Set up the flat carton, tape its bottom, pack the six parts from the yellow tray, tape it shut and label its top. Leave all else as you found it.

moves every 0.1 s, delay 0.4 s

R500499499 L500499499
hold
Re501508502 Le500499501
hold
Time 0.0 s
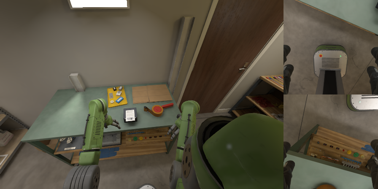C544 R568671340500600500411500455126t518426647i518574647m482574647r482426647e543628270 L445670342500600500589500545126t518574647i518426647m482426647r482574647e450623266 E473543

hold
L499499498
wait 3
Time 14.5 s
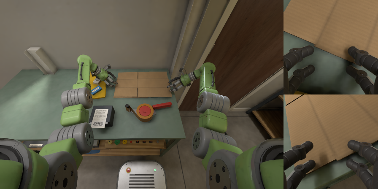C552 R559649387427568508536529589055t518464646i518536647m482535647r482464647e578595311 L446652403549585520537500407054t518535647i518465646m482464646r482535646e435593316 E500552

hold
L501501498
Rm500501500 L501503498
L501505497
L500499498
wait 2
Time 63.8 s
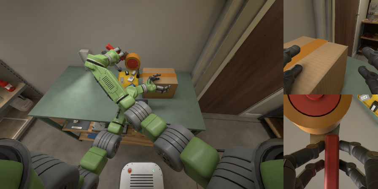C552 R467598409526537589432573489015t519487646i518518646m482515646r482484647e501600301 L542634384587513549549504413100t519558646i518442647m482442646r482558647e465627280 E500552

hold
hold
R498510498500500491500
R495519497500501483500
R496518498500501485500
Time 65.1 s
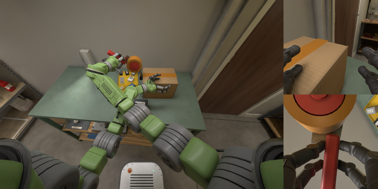C552 R468606409534531589450586489015t519487646i518518645m482513645r482481647e500601300 L542634384587513548548504413100t519558646i518442647m482442647r482558647e465627280 E500552

R519495500500500505500
R521490500500500506500 Lm500499501
R522491500500500506500
R521493500500500506500 Lm500499500
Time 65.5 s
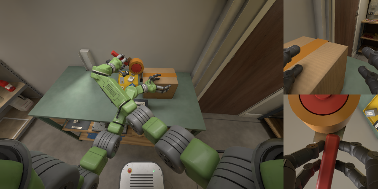C552 R472609410533532589447584489016t519486646i518518644m482511644r482480648e503606299 L542634384587512548548504413100t519558646i518442647m482442647r482558647e465627280 E500552

R519495500500500505500m500474487r500538479
R514496500
R509500500
R506500500500500496500
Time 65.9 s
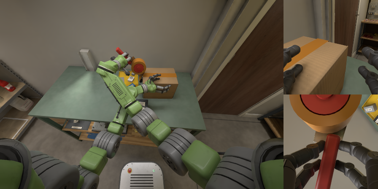C552 R479605410528536589435576490016t519487646i518518644m482511644r482479648e508610299 L542634384587512548548504413100t519558646i518442647m482442647r482558647e466627280 E500552

hold
R505498500500500497500 L501510498
R502484498500500507500i500467485m500475488 L501502497
R500467496500499518500 L500493495m500499499
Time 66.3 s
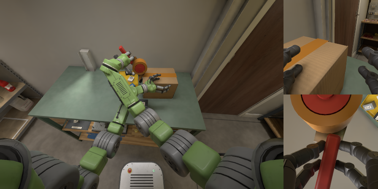C552 R482604410526538589430571490016t519487646i518519644m482511644r482479648e510612299 L542634384587513548548504413100t519558646i518442647m482442647r482558647e465627280 E500552

R504450493501498522500t499525486m500473487r500538477 L495485493497501500500
R510441489502498521500i500466483m500469484r500536479 L487481489498504500500
R509436482503496518500 L473484482499508501500
R505438477504494514500 L460490478499511501500m500501501
R502439475504494512500 L452494477499512501500
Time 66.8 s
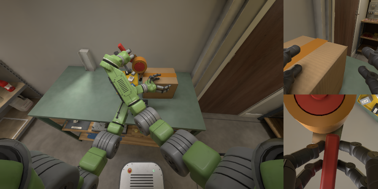C552 R481598408520541589420560490016t519487646i518519645m482514646r482482647e510609299 L542633383587514548548502412100t519558646i518442647m482441647r482558647e465627278 E500552

R501439476504494511500 L448496479499511501500
R502439476505494511500 L445497485499507502500
R503440476505494511500e500478507 L444497491
R503440475505493511500e499475509 L443498496500499501500
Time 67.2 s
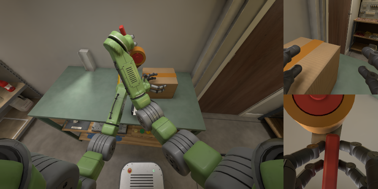C552 R483573402502541591407535486016t519487646i518519645m482515646r482483647e512603302 L531627376591516539539500408100t519558646i518442647m482441646r482558647e459626276 E500552

R504444475504494511500 L442498499500496501500
R510462478501498512500 L442497500499494502500
R518486482497502512500 L442497501499494502500
R528515488491506512500 L442497501500494501500
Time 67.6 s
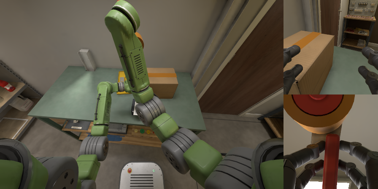C552 R483547392487534593404520480016t519487646i518519645m482515646r482483647e512593304 L507626370594518530530500405100t519558646i518442647m482442647r482558647e453625274 E500552

R536536492487510513500 L446497501500495501500
R540547494485512513500 L467499501500497501500
R540549494484512512500 L489499500
R541550493484513512500 L500499499
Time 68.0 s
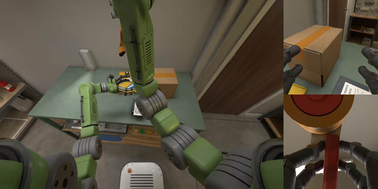C552 R487531384478530593403503477015t519487646i518519645m482515646r482483647e513586306 L482626370591520537537500407100t519558646i518442647m482442647r482558647e446624274 E500552

R541549493484513513500
R540550493483513513500
R540550494483513513500
R539550494484512513500e531517489
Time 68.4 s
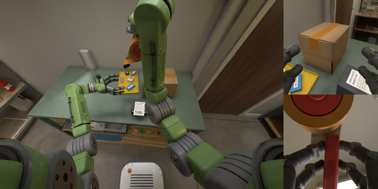C552 R503550381486545588402481494015t519487646i518518645m482515646r482483646e523594303 L467625371589521541542500409100t519558646i518442647m482442647r482558647e442623275 E500552

R540550494484512513500e530517490
R540549494483512513500e529512487 Le500500501
R540549494483513513500
R540549494484513513500
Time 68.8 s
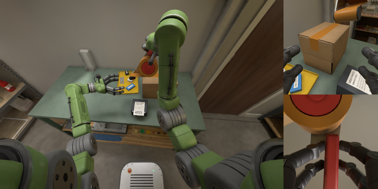C552 R519572378491563577409464518015t519487646i518518645m482515646r482483646e535602298 L467625371589521541542500409100t519558646i518442647m482442647r482558647e441623275 E500552

R539549494484512513500
R540549494484512513500i500467484r500534481
R540549494484512513500
R539549494484512513500
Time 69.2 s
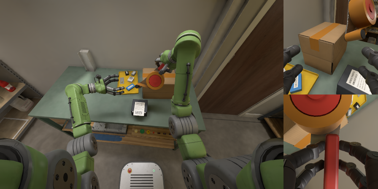C552 R536595376490578562423454544015t518487646i518518646m482515646r482483646e547610292 L467626371589521541542500409100t519558646i518442647m482442647r482558647e441624275 E500552

R539549494484512513500e521507501
R540549494484512513500
R540548494484513513500i500466482
R540548494484513513500
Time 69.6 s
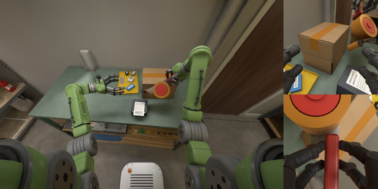C552 R553618373484588545442454567016t518486646i518518646m482515646r482484646e557613287 L467626371589521541542500409100t519558646i518442647m482442647r482558647e441624275 E500552

R539549494484512513500 Le500496500
R536548494486511512500
R531546495488510510500e524504513 Le500497501
R521543496492507507500
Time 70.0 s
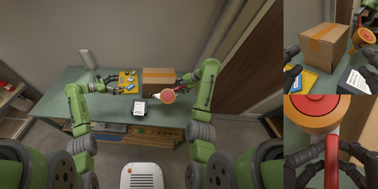C552 R570639371473592527464464586016t518486646i518518646m482515646r482484646e566615287 L466625371589521541542500409100t519558646i518442647m482442647r482558647e441623275 E500552

R511537498496503504500
R503530498
R499524498
R498518499
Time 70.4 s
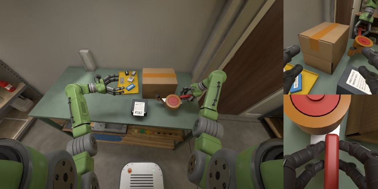C552 R585661368460591513485479597015t518486646i518518646m482515646r482484646e576616292 L466625371589521541542500409100t519558646i518442647m482442647r482558647e441623275 E500552

R499513499
R500507499
hold
Ri500466482m500467482
